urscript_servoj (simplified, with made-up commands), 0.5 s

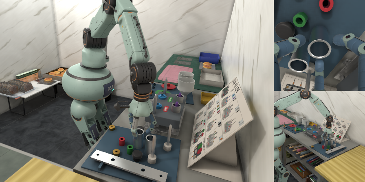R joints 42 49 84 5 44 -133, 424 -393 83, 0 0 -100, 4 100 0, 55, tips 0 -35 147, 31 17 146, -31 18 147. Torso joints 313. Base. Camera 604 -993 543, -29 87 -41, 94 34 5
servoj([0.7351, 0.8551, 1.4619, 0.0846, 0.7641, -2.3210])
rq_move(156)
set_thumb([0.000, -0.035, 0.147])
set_index([0.031, 0.017, 0.146])
set_middle([-0.031, 0.018, 0.147])
set_torso([0.313])
set_base([0.000, 0.000, 0.0000])

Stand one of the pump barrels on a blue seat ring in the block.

servoj([0.7344, 0.8837, 1.4612, 0.0880, 0.7342, -2.3248])
set_middle([-0.031, 0.017, 0.146])
set_base([0.000, 0.000, -0.0001])
